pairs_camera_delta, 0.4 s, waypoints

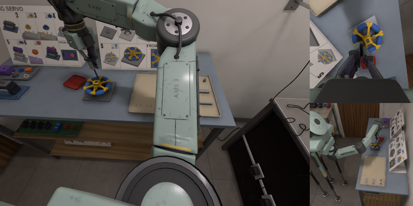R -266 -164 571, 1 62 78, -51 68 -53, 4. Base. Camera 489, 0 -62 -79

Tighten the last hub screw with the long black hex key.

position x=-4 y=+2 z=-1 rotation rx=+0.2 ry=+34.2 rz=+43.4 grip=-4 | base forward=+0 left=+0 turn_left=+0.0
